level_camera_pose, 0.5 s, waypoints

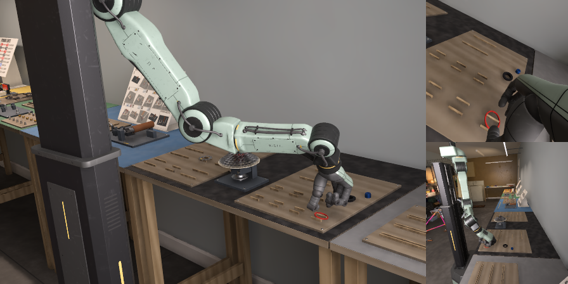R 260 664 1430, -28 96 2, 71 19 68, 27, tips 22 24 128, 22 88 130, 8 52 90, -13 48 80. Base. Camera 691, -2 29 96, 100 8 0
R565666608472596502571519568027t500500500i500500500m500500500r500500500 B500500500

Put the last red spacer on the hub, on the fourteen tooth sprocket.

R565672608473596502571519568027i499500500r500499500
